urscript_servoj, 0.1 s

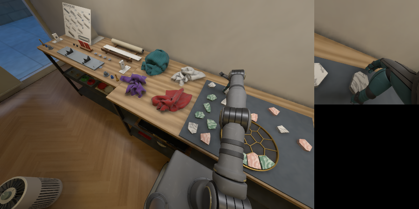R joints -16 67 -23 39 0 44 47, 724 50 41, 6 10 -99, 85 -53 0, 72, tips 13 -3 104, 18 81 105, 4 81 106. Torso joints 474. Base. Camera 2 196 635, 49 29 -82, 51 -86 0
servoj([-0.2794, 1.1730, -0.4029, 0.6827, 0.0025, 0.7608, 0.8233])
rq_move(29)
set_thumb([0.013, -0.003, 0.104])
set_index([0.018, 0.081, 0.105])
set_middle([0.004, 0.081, 0.106])
set_torso([0.474])
set_base([0.000, 0.000, 0.0000])

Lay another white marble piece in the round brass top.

servoj([-0.2770, 1.1851, -0.4023, 0.6751, 0.0030, 0.7561, 0.8252])
set_base([0.000, 0.000, -0.0001])
